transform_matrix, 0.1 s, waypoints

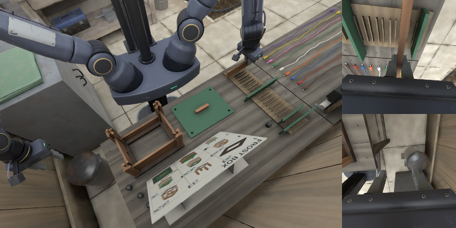R 340 -499 201, 0 0 -100, 17 -99 0, 56. L 202 470 126, -6 34 -94, -99 -17 0, 8. Base. Camera 646 -93 777, -46 11 -88, 39 92 -9
right matrix: 0.985 0.170 0.000 0.340 0.170 -0.985 -0.001 -0.499 0.000 0.001 -1.000 0.201; gripper: 0.056
left matrix: 0.157 -0.986 -0.060 0.202 -0.926 -0.168 0.339 0.470 -0.344 0.002 -0.939 0.126; gripper: 0.008
base: 0.000 0.000 0.000

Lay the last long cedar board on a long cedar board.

right matrix: 0.986 0.165 -0.003 0.340 0.165 -0.986 0.006 -0.500 -0.002 -0.007 -1.000 0.201
left matrix: 0.151 -0.986 -0.066 0.220 -0.929 -0.164 0.333 0.426 -0.339 0.011 -0.941 0.157; gripper: 0.000
